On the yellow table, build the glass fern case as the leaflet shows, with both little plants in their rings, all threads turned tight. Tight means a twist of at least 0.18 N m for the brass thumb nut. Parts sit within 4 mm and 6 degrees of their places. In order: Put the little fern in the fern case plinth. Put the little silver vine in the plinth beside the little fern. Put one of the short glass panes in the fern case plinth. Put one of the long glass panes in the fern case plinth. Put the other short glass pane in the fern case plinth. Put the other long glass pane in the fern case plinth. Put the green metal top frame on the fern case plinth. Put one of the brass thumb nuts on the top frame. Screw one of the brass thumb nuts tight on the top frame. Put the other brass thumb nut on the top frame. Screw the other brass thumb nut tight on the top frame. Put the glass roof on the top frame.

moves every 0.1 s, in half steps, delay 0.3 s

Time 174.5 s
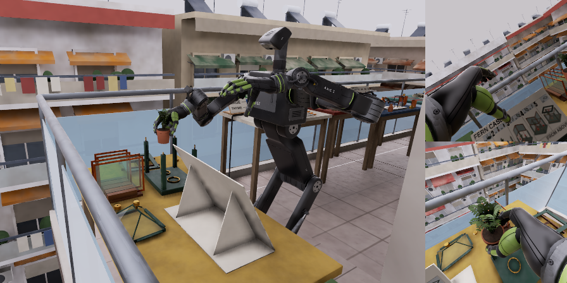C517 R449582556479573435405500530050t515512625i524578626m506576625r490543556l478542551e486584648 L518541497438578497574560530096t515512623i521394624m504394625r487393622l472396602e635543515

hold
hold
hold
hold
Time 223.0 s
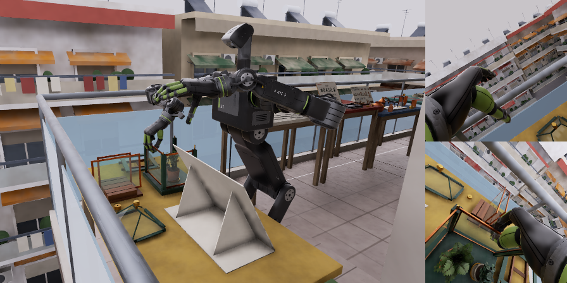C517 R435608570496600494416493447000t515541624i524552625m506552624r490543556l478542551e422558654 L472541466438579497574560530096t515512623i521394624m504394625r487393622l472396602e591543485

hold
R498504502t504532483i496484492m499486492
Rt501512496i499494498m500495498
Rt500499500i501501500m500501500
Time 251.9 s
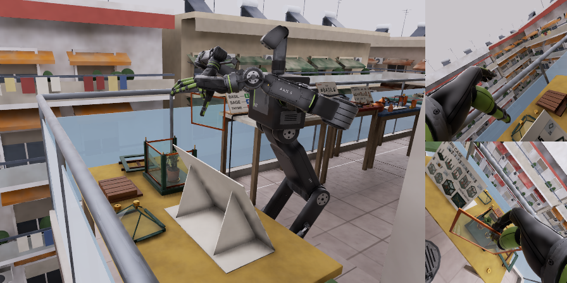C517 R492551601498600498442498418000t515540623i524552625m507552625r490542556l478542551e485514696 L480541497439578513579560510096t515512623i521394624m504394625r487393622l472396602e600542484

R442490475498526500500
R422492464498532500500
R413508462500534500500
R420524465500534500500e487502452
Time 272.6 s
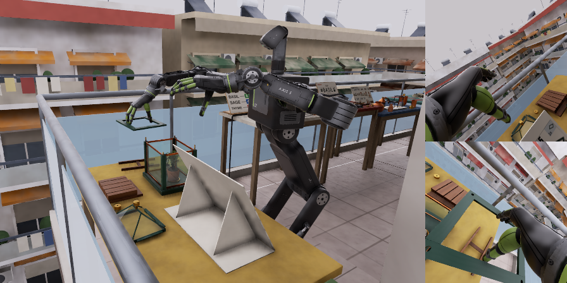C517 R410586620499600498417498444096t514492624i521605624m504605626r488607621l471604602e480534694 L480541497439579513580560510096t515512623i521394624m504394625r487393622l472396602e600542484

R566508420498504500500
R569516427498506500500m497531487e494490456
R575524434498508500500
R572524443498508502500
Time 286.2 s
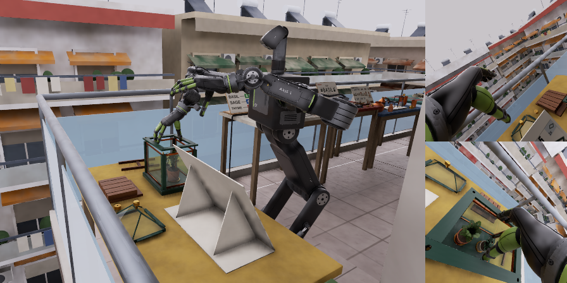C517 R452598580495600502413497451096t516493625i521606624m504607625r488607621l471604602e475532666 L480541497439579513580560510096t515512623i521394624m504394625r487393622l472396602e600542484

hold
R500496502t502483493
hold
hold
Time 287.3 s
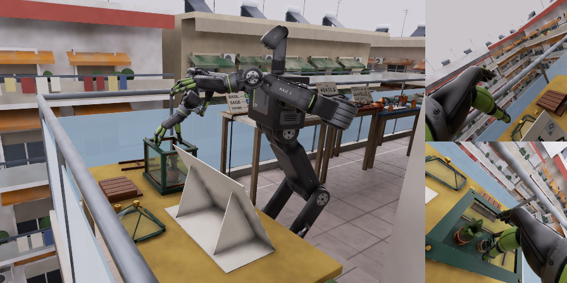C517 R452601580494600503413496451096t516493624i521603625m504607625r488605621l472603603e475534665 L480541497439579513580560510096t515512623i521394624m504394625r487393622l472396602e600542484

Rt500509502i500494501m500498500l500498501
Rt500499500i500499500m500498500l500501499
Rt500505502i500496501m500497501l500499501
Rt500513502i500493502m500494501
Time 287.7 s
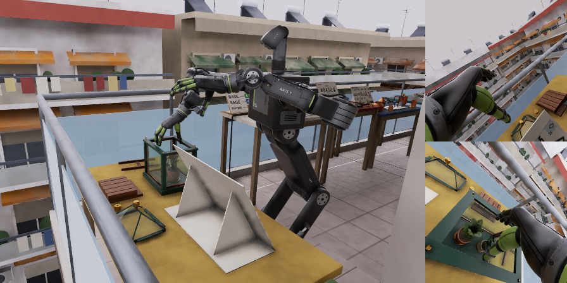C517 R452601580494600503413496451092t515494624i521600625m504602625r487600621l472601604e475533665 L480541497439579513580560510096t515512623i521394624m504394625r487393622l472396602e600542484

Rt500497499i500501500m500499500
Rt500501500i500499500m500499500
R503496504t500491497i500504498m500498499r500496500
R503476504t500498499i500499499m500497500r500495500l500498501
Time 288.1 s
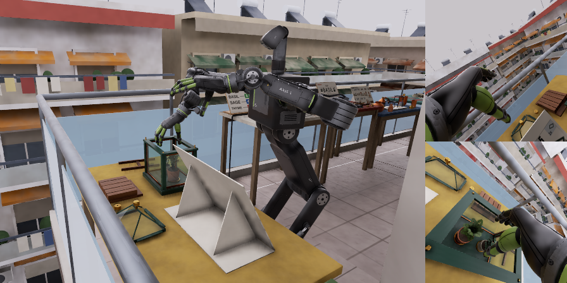C517 R452601580494600503413496451076t515504627i521593627m504597626r487600621l472600604e475533665 L480541497439579513580560510096t515512623i521394624m504394625r487393622l472396602e600542484

R500452502t500499499e504470499
R500442502m500499500l500496502e505466503
R503444504t500508501i500496501m500497500e505470503
R503462504t499500500i500499500m500499500l500498501e504478501
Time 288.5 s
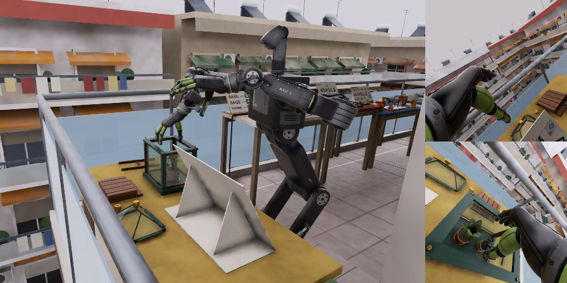C517 R452598580494600503413496451082t515498625i521595625m504595625r487596621l472599605e475533666 L480541497439579513580560510096t515512623i521394624m504394625r487393622l472396602e600542484

R500484502t500506500i500496500m500498500e502492498
Rt500497499i500502499m500501500
hold
hold
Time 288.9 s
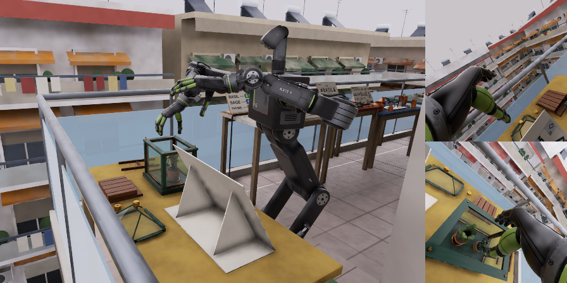C517 R452588580494600503413496451076t515501625i521592626m504593625r487595621l472596607e476526667 L480541497439579513580560510096t515512623i521394624m504394625r487393622l472396602e600542484

Rm500501500
Ri500501500
Rt500498500i501503501m500502500r500496500
Rt500494500i502507501m501505501r500476495l502486504
Rt500490499i502510499m502509500r501453476l504461497
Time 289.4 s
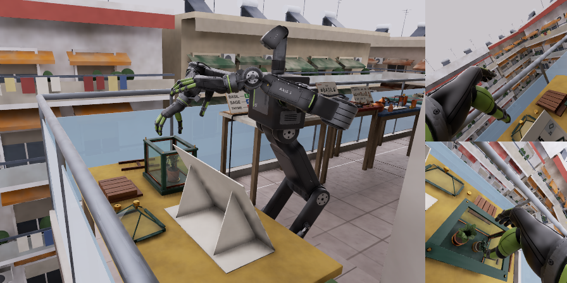C517 R452589580494600503413496451079t515500624i521594625m504594625r487595621l472596607e476526667 L480541497439579513580560510096t515512623i521394624m504394625r487393622l472396602e600542484

Rt500491499i502508499m502510500r502451452l507444472
Rt500494499r503472454l505458452
Rr502491469l503483457
Rl500500478
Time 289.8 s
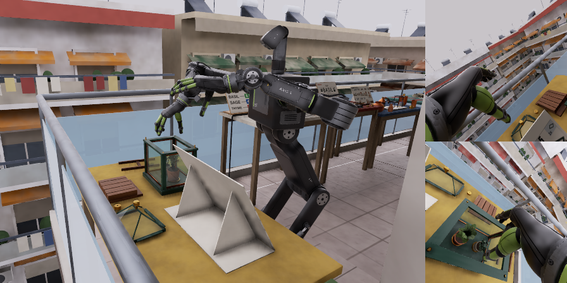C517 R452589580494600503413496451095t515492624i523602625m505601626r487558608l475568609e476526667 L480541497439579513580560510096t515512623i521394624m504394625r487393622l472396602e600542484

Rr500499496l500501496
Rr500500498l500500498
Rl500500498
Rl501500498
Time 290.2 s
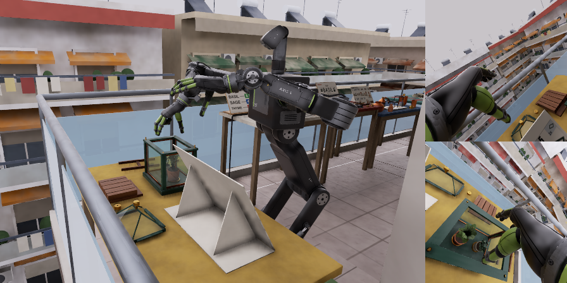C517 R452589580494600503413496451096t515488623i524606624m506606626r490540568l479539561e476526667 L480541497439579513580560510096t515512623i521394624m504394625r487393622l472396602e600542484

Rl500501499
hold
R501494504t500508501i500494501m500496499
R498476513500494498500t500517501i500484501m500489499
R494452524499488494500t500516501i500485501m500488500
R490434541498482490500t500513500i500488500m500487500
R487424560498476490500t500514500i500488500m500487500
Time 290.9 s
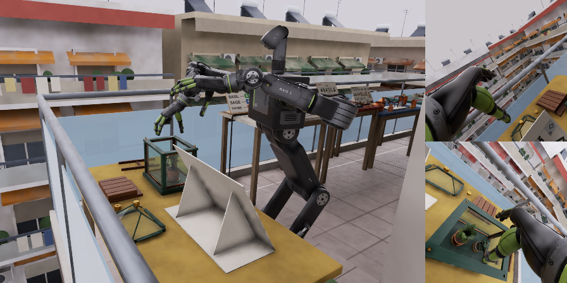C517 R452588580494600503413497450096t515492624i524602625m506603625r490540566l478539559e476526667 L480541497439579513580560510096t515512623i521394624m504394625r487393622l472396602e600542484

R485436578498472490500t500515500i500488500m500488500
R483454589500472490500t500513500i500488500m500488500e521498588
R482480597500472492500t500504500i500495500m500488500e525508589
R485500601499472494500t500502500i500495500m500495500
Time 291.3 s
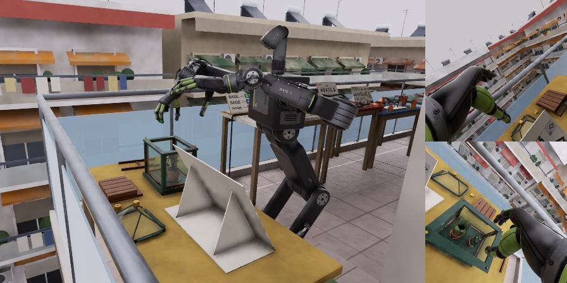C517 R450576588499600502420501440064t515508624i524586625m506589625r490540566l478539560e478522679 L480541497439579513580560510096t515512623i521394624m504394625r487393622l472396602e600542484

R490524598499476496500t500502500i500496500m500495500
R492540593500478498500i500497500m500499500
R496556586500478500500t501514497i499493498m500493498r500500498l501500498
R499564578500480500500t500503500i500498500m500498500r500500499l501500500
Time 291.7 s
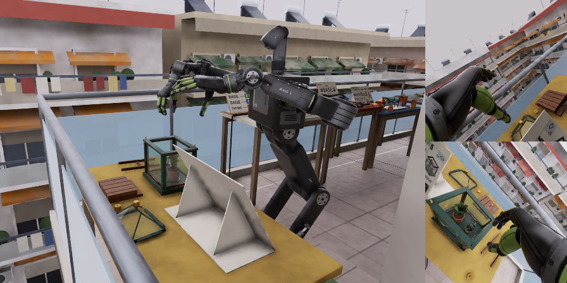C517 R446571611505600502436505423041t515519624i524575625m506575625r490540566l478539559e483524699 L480541497439579513580560510096t515512623i521394624m504394625r487393622l472396602e600542484

R501574569500482500500t501511498i499494499m500494499r500500498l501500498
R504582562498484500500t499493501i501503501m500502501r500500501l500500501e531532543
R507586556498484502500
R510588549498486502500
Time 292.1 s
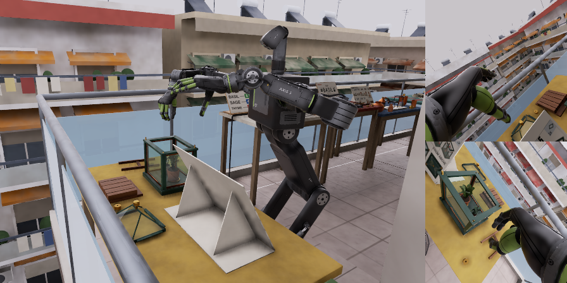C517 R445584629505600503449505414028t516527623i523569625m506571624r490540565l479539559e490534714 L480541497439579513580560510096t515512623i521394624m504394625r487393622l472396602e600542484

R512592540498488502500t500497501i500502500
R513594536498488502500
R514594530496488503500
R513594526497488505500e507526505
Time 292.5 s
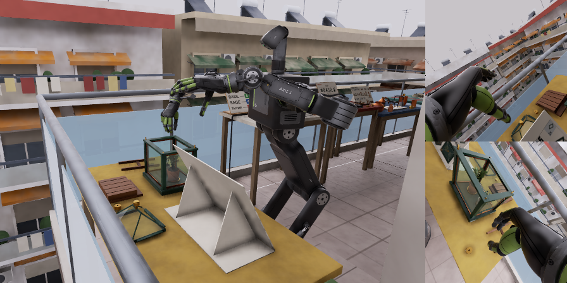C517 R447604641503600502459503409035t515522624i524572625m506572625r490540566l479539559e496541722 L480541497439579513580560510096t515512623i521394624m504394625r487393622l472396602e600542484

R512578520499492504500e502520500
R511556512498494502500e502518500
R507530507e500512498 L502498502
hold
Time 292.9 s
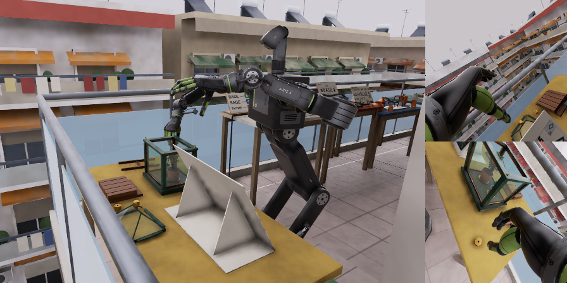C517 R449623646501600501467501406036t515521625i524572625m506572625r490540566l479539559e499548724 L480541497440579513580560510096t515512623i521394624m504394625r487393622l472396602e600542484

hold
hold
R502498502
hold
R502508502
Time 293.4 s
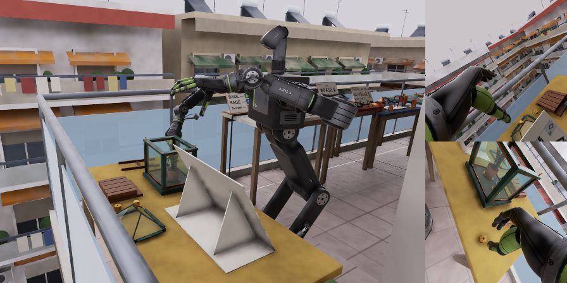C517 R450631648500600500470500405036t515521625i524572625m506572625r490540566l479539559e499551724 L480541497439579513580560510096t515512623i521394624m504394625r487393622l472396602e600542484

R503528504
R503546506
R503554506
R503550504
R502540502
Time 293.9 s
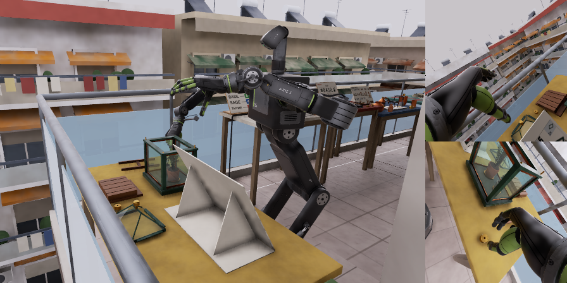C517 R451634648500600500470500405036t515521625i524572625m506572625r490540566l479539559e499552723 L480541497439579513580560510096t515512623i521394624m504394625r487393622l472396602e600542484

R502528500
hold
hold
hold
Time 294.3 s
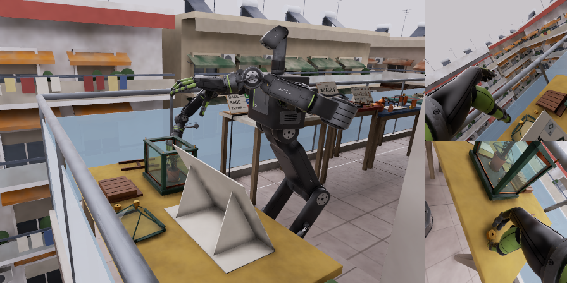C517 R451645649500600500470500405036t515521625i524572625m506572625r490540566l479539559e497557721 L479541497440579513580560510096t515512623i521394624m504394625r487393622l472396602e600542484

hold
Rt500506500i500496500m500496500
hold
Rt500506500i500496500m500496500
Rt500505500i500496500m500496500
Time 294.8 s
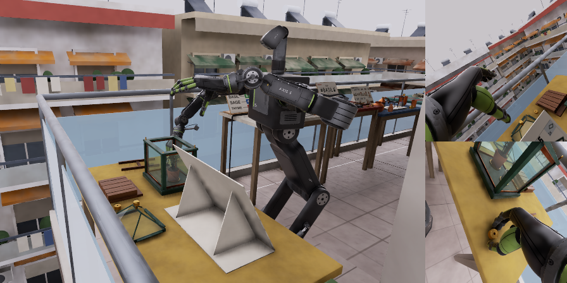C517 R451646649500600500470500405036t515521625i524572625m506572625r490540566l479539559e497558720 L480541497439579513580560510096t515512623i521394624m504394625r487393622l472396602e600542484

Rt500505500i500496500m500496500
Rt500505500i500496500m500496500
Rt500500499i500495500m500496500
Rt500502499i500499500m501500500
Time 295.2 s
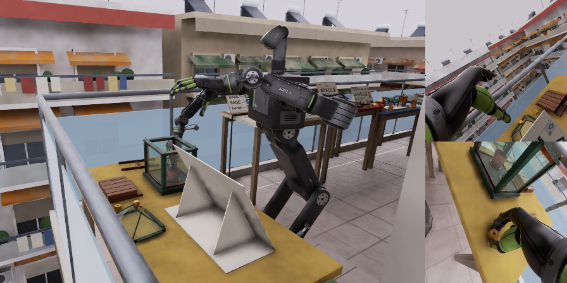C517 R451646649500600500470500405026t515527625i524568625m506568625r490540566l479539559e497558720 L480541497439579513580560510096t515512623i521394624m504394625r487393622l472396602e600542484

Rt501508498i499497499m500498499r500500499l500500499
Rt501516496i499496498m500496498r500500497l500500497
Rt502519494i499492497m499493497l501500497
Rr500500497
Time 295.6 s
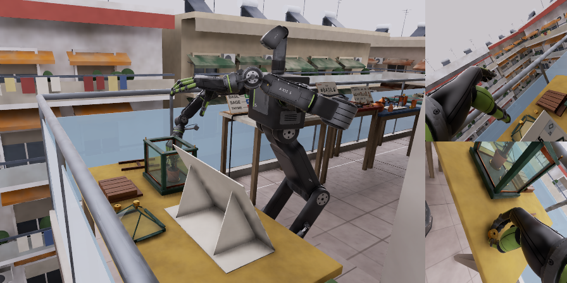C517 R451646649500600500470500405021t515529625i524564626m506564625r490540566l479539559e497558720 L480541497439579513580560510096t515512623i521394624m504394625r487393622l472396602e600542484

Rt502516495m500492497r500500497l501501498
Rl501500498
Ri498491497r500500497l500500498
Rr500500497l500500498
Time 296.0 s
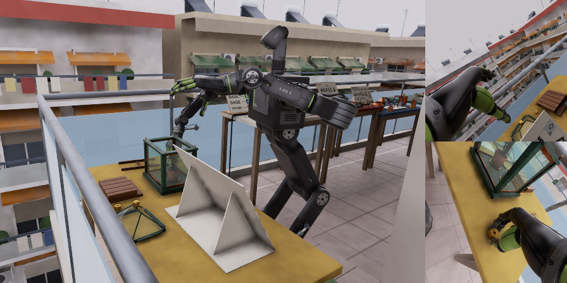C517 R451646649500600500470500405017t515533624i524565625m506564625r490540563l479539557e497558720 L480541497439579513580560510096t515512623i521394624m504394625r487393622l472396602e600542484

hold
R500488502i498491498r500501497l500501498
R500466502
R502438498500496500500e502470510
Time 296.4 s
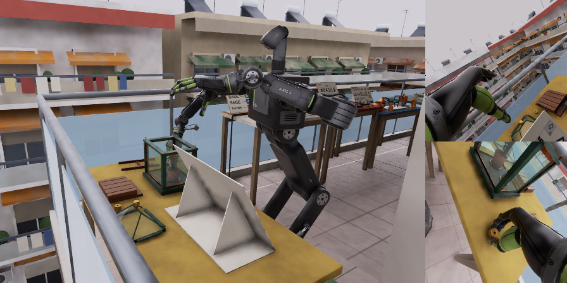C517 R451646649500600500470500405017t515533624i524565625m506564625r490540560l479540554e497558720 L480541497439579513580560510096t515512623i521394624m504394625r487393622l472396602e600542484

R504414489500488500500r499501499l500501499e502466510
R506400478500482500500e502468508
R506396470500480500500e496470501
R507398464500478500500r500502499e488470492
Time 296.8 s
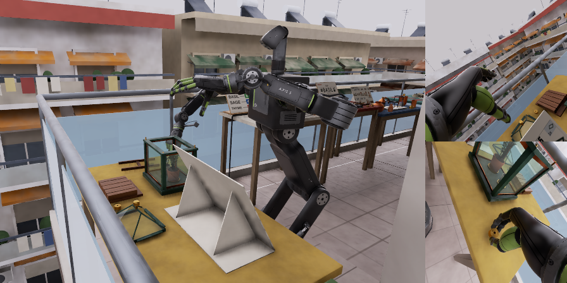C517 R451639649500600500471500404017t515533624i524565625m506564625r491541557l479541552e498554722 L479541497439579513580560510096t515512623i521394624m504394625r487393622l472396602e600542484

R510402459500474500500e483474485
R514404455500474500500e477476478
R518406448500474498500e472472471
R521412439500472498500
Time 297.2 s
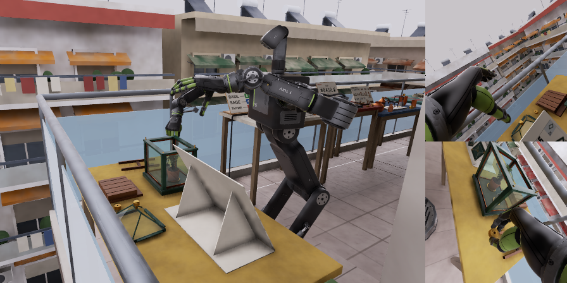C517 R452618642500600500485500401017t515533624i524565625m506564625r490542556l478541551e497547722 L480541497439579513580560510096t515512623i521394624m504394625r487393622l472396602e600542484

R523420432500470500500
R529430427500470500500
R531438419500470500500
R534450414500470500500e459480424
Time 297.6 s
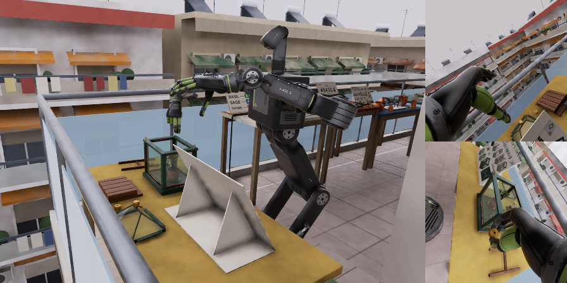C517 R455598631500600500506500400017t515533624i524565625m506564625r490543556l478541551e492542716 L480541497439579513580560510096t515512623i521394624m504394625r487393622l472396602e600542484

R537460409498470498500e462478418
R539472407498470500500
R543482406500472500500
R543492406500472500500
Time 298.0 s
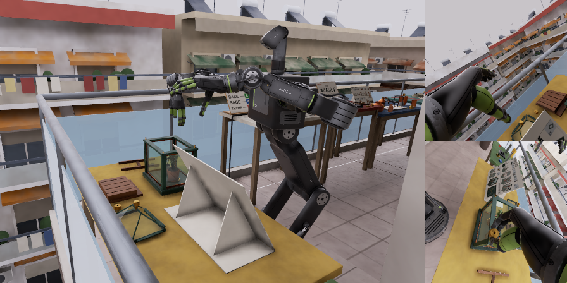C517 R460586615500600500526500403017t515533624i524565625m506564625r490543556l478541551e483537702 L480541497439579513580560510096t515512623i521394624m504394625r487393622l472396602e600542484

R543502406498470500500e482500400
R543512408498470500500 Le498502500
R542520412500470500500
R538524423498470500500
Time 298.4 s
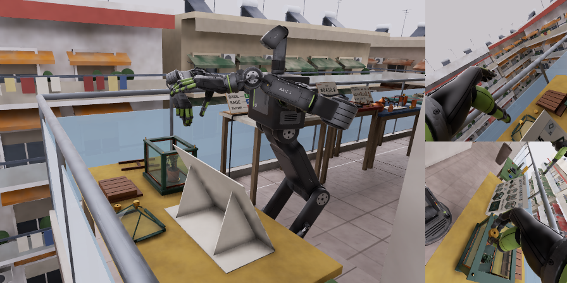C517 R470581591500600500549500413017t515533624i524565625m506564625r490543556l478541551e476536682 L480541497440579513580560510096t515512623i521394624m504394625r487393622l472396602e600542484

R528526448498476500500
R515516473498484500500
R507506493
hold
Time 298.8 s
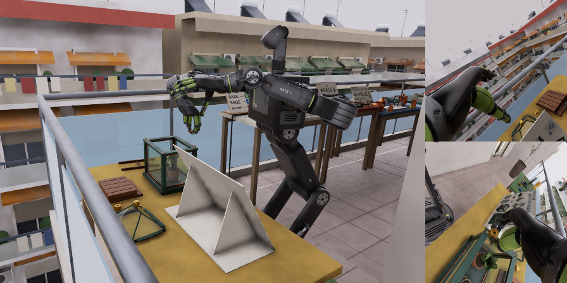C517 R477584573500600500566500425017t515533624i524565625m506564625r490543556l478541551e475538660 L480541497439579513580560510096t515512623i521394624m504394625r487393622l472396602e600542484

hold
hold
R500516502500500502500
R500536502
